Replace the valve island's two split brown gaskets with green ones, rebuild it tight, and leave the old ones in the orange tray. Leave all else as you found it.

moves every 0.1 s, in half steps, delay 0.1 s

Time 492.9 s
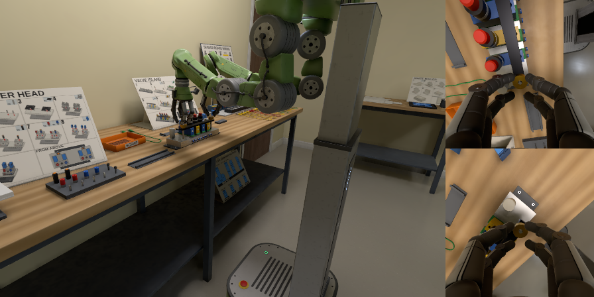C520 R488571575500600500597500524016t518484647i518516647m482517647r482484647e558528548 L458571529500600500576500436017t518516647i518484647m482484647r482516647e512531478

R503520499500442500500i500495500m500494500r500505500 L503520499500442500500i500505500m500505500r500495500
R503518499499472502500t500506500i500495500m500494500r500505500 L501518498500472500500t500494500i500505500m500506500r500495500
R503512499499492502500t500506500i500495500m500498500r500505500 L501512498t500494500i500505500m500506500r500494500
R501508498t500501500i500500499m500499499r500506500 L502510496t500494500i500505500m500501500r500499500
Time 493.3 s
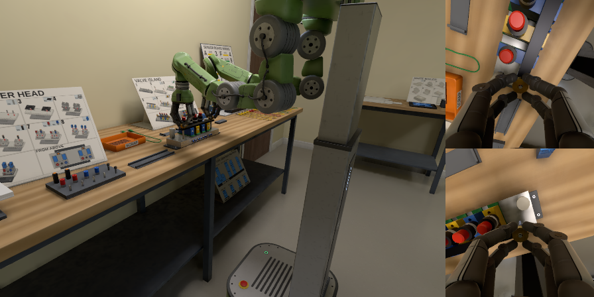C520 R488574575500600500577500564006t518490647i518512647m482512647r482488647e559529548 L459574529500600500597500475007t519511647i518488647m482488647r482512647e512534479

R501506498500504500500t500505497i500493497m500492496r500506497 L500506496502504501500t500497499i500501499m500502499r500498499
R501504498501526498500t500510495i500485493m500483493r500514493 L499504497500528500500t499493496i500509495m500510495r500490495
R501502498500552500500t500515492i500477489m500476488r500520488 L501504498500556500500t499488493i500517491m500519491r500481491
R501500498500582500500t499516492i500477489m500476488r500521489 L501502498500586500500t499484491i500522488m500523487r500476487
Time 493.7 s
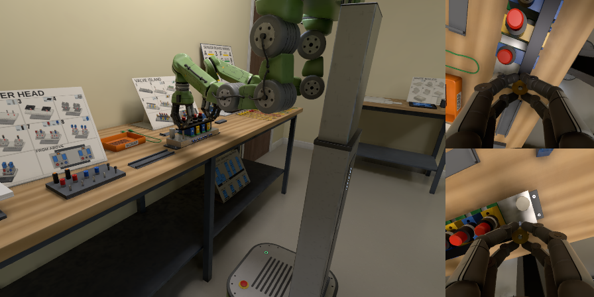C520 R488576575500600500580500560002t519492646i518510646m482509646r482492646e559530548 L459575529500600500595500469000t519506647i518491646m482492646r482509647e512535478

R499500497500602500500r500520489 L499500497500608500500t499486492m500520489r500478488e503478497
R499498497500610500500t499511494 L499500497500620500500r500479489
R501498498500612500500 L500498496500622500500t499490495i500519490
R501498498500614500500i500481490e493516501 L500498496502620501500
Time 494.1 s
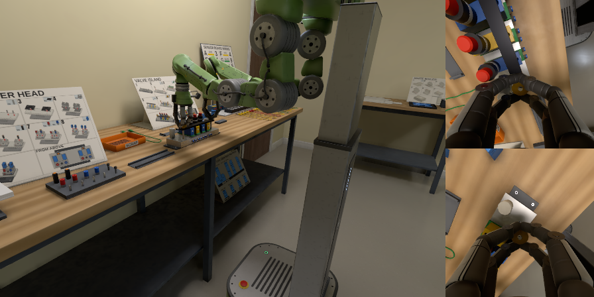C520 R488576575500600500600500505000t519496645i518507645m482505645r482494645e558534548 L459576530501600500559500419000t520501644i518494645m482496645r482507646e513531478

R499498497500614500500e497504501 L500498496502620501500e501496498
R499498497500612500500e499496502 L500498496500620500500e497506501
R501498498500612500500e497496501 L500498496499620502500e497506503
R499498497500612500500e497500501 L497500497500620500500
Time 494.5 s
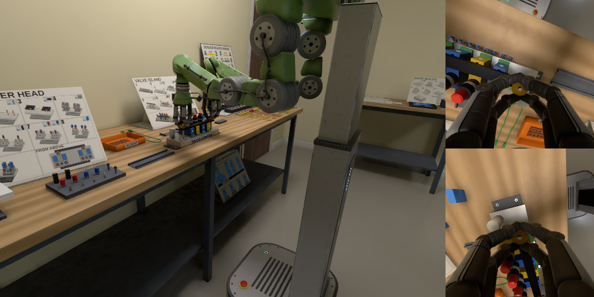C520 R488576575500600500562500422000t519496645i518507645m482505645r482494645e557535549 L459576530500600500463500407000t520499643i518494645m482496645r482507646e513530477

R499498497500612500500e497502501 L498500495500622500500e497498501
R499498497500612500500e497500501 L498498495500620500500m500519490e497506501
R499498497500612500500e499500502 L497500497500620500500e497508501
R501498498500612500500t499510495i500483491r500520490e497502501 L497500497500620500500
